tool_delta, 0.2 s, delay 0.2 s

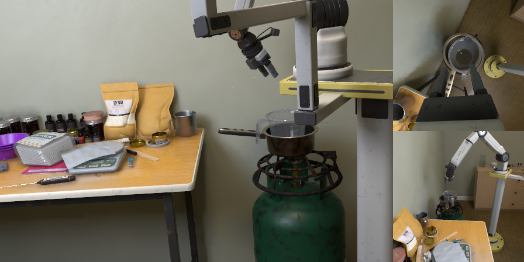R 217 304 1633, 51 83 21, 48 -7 -88, 42. Camera 1247, -3 28 96, 100 9 0

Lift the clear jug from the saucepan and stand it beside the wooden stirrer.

R406502518497501516500
